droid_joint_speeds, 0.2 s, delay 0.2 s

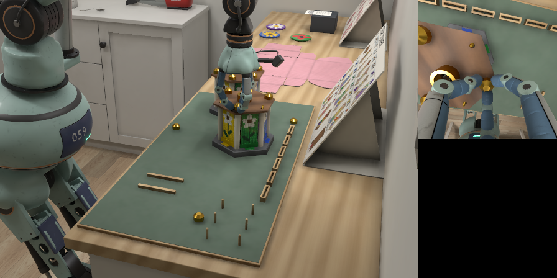R joints -7 27 102 -2 44 117, 484 57 145, 0 0 -100, -33 -94 0, 16, tips 0 -17 146, 13 7 146, -13 7 146. Torso joints 286. Base. Camera 767 -1017 634, -28 84 -46, 95 32 0

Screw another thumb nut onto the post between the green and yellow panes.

[0.00, 0.00, 0.01, 0.00, 0.00, 1.62, 0.99, 0.000, 0.002, 0.005, 0.006, -0.005, 0.002, 0.000, 0.000, 0.000, 0.000, 0.000, 0.000, 0.00]
